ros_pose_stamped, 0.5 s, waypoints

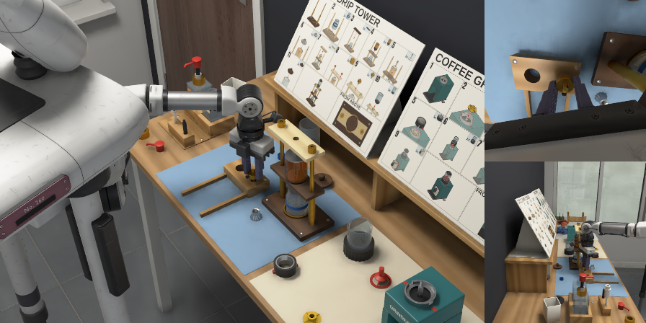R 746 18 58, 0 0 -100, -1 -100 0, 29. Camera -439 -973 1329, 59 51 -62, 62 -78 -5
pose: {position: {x: 0.7458, y: 0.0176, z: 0.0582}, orientation: {x: -1.000, y: 0.003, z: 0.000, w: 0.000}}
gripper: {position: 0.0286}

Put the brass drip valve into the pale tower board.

pose: {position: {x: 0.7085, y: 0.0154, z: 0.2107}, orientation: {x: -1.000, y: 0.026, z: 0.002, w: -0.001}}
gripper: {position: 0.0000}
